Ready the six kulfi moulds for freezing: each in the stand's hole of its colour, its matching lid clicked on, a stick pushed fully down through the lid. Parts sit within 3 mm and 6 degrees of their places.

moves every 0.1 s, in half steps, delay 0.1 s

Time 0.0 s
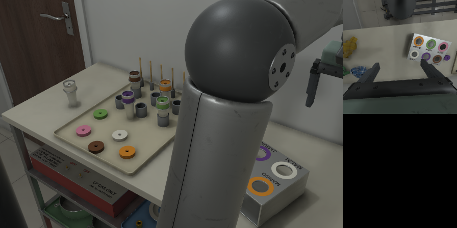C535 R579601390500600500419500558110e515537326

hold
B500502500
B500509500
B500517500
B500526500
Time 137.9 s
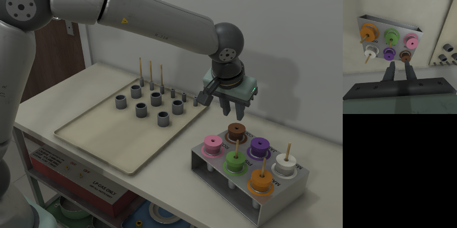C535 R535627432520594528419500558026e441544394

R463512596
R463512596
R463514594
R461514595
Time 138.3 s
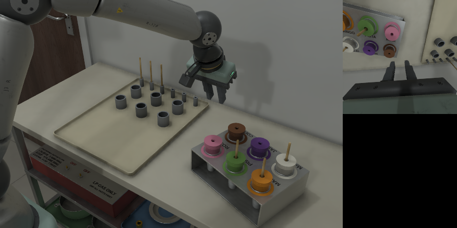C535 R527630453520594528419500558026e438544400

R461512597
R463512596
R463512596
R463514596
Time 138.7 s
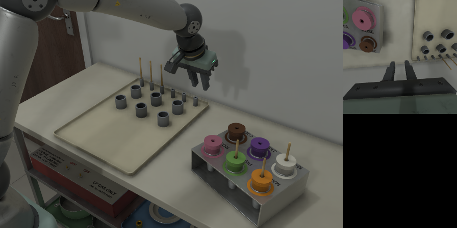C535 R518633474520594528419500558026e437546408

R463512594
R463512594
R463512594
R463514594
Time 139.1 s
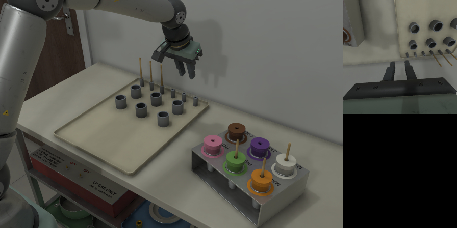C535 R510635496520594528419500558026e437550419

R463514596
R463512596
R463512594
R463512594500500500500
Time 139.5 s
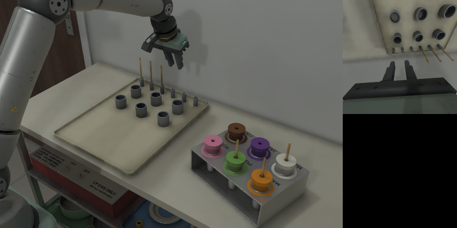C535 R501638517520594528419500558026e436557431

R463514594
R464514592
R468518582
R475524565
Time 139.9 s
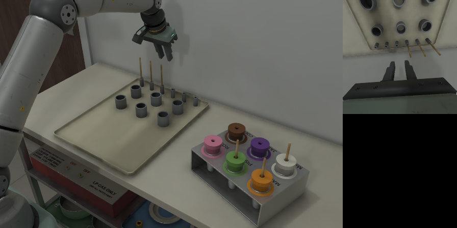C535 R493641538520594527419500559026e435567444

R483524542
R492518521
R498510507
R501504502
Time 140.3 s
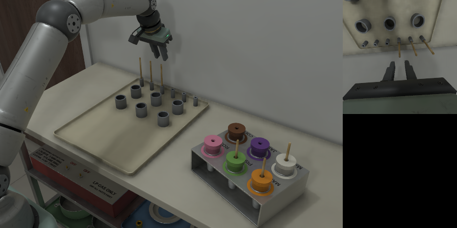C535 R490646546520594528419500559026e434575452

hold
hold
R500510500
R500524500
R500542500
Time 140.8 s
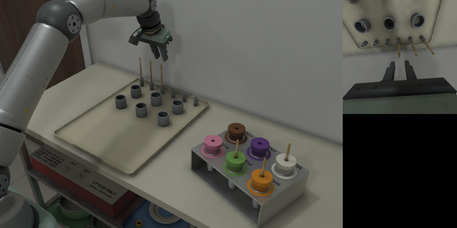C535 R490647546520594528419500558026e434576452

R500550500
R500542500
R500526500
R500512500
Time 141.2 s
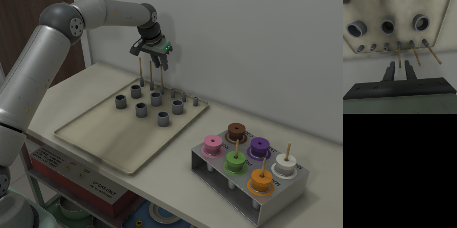C535 R490657546520594528419500558026e435578453

hold
hold
hold
R499500498500500500475
hold
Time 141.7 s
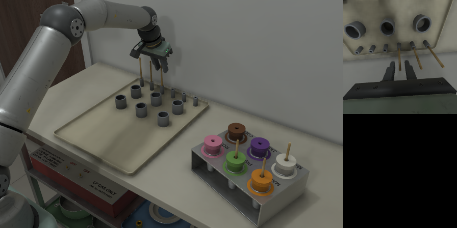C535 R490658546520594528419500558026e435579454

R500498500
hold
R500492500
R500476500
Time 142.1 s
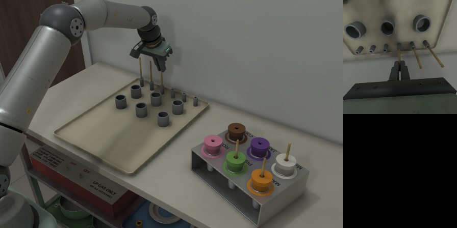C535 R490658546520594528419500558005e435578454

R500448500
R502418499
R511410482
R526424455
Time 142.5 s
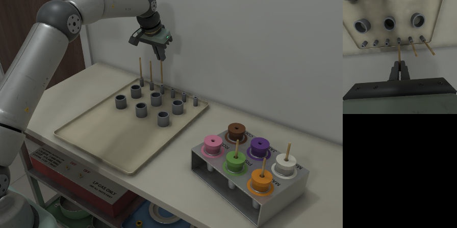C535 R490644545520594528419500558005e434576452

R542450430
R551474417
R555486409
R555488409
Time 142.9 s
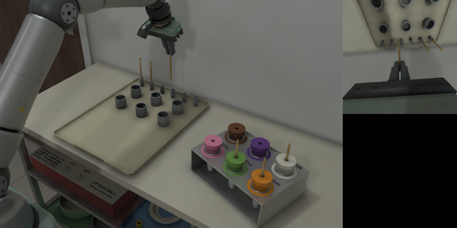C535 R500634529520594528419500558005e436565441

R554488407
R556490407
R557490409
R557488409
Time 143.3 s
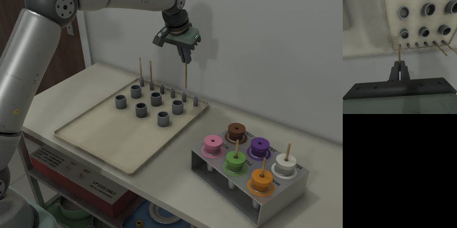C535 R513632508520594528419499558005e440557429

R556488407
R554490407
R555488409
R555488409
